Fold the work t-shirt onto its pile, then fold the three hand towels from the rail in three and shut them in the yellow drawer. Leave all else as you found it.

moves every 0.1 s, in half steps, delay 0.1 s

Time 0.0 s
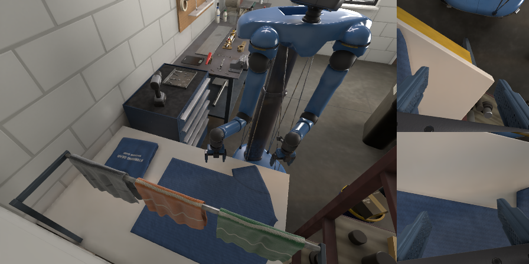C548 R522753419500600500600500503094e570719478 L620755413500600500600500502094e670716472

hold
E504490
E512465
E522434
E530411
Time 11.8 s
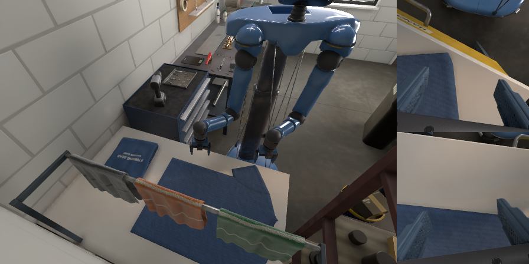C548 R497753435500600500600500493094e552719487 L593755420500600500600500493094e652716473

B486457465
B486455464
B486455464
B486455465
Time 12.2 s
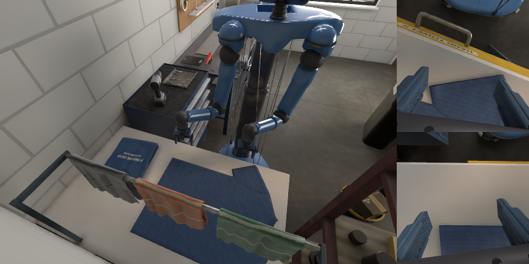C548 R466753459500600500598500481094e526719506 L560755432500600500598500481094e622716479

B486456465
B487459467
B488463470
B490467474
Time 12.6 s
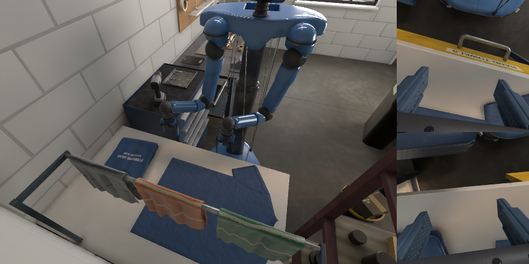C548 R446753479500600500596500472094e511719519 L537755444500600500596500472094e605716484

B492471477
R503498498 B493476481
B495483486
B497489492
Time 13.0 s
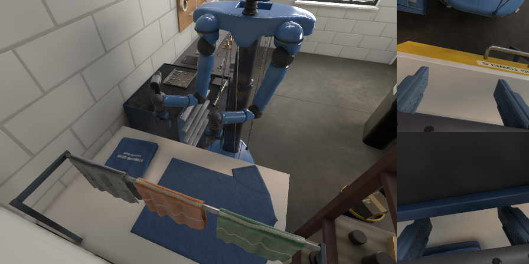C548 R431753496500600500594500465094e498719533 L519755455500600500594500465094e588716490

B499495496
hold
hold
hold
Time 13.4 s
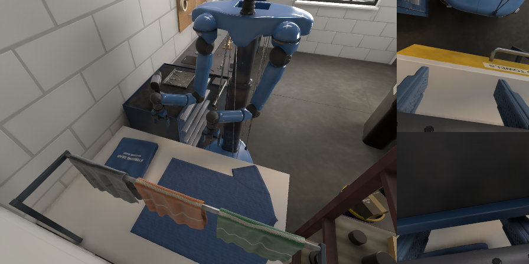C548 R430753498500600500594500465094e497719534 L518755456500600500594500465094e587716491

hold
hold
hold
hold
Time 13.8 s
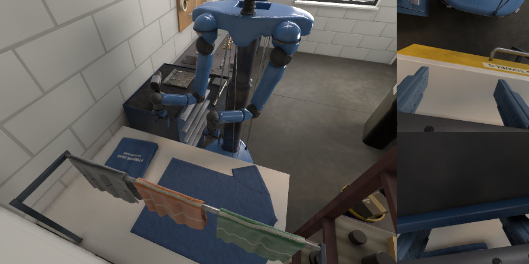C548 R430753498500600500594500465094e497719534 L518755456500600500594500465094e587716491

hold
R497494481500512500500 L514500491498486501500
R491492463498524501500 L523498483497472502497
R489490457498526501500 L528498480497468502500
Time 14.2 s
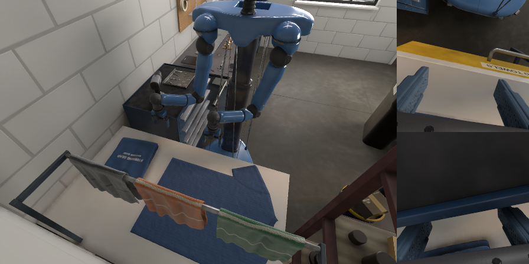C548 R429752495500600500591500459094e496718534 L520755454500600499596500472094e588716491

R491492459497526499497 L528500480498468504496
R493492459497528499500 L526498481498468504500
R496492460497530499496 L526498481497468502500
R498494463497530499500 L528498480497468502500
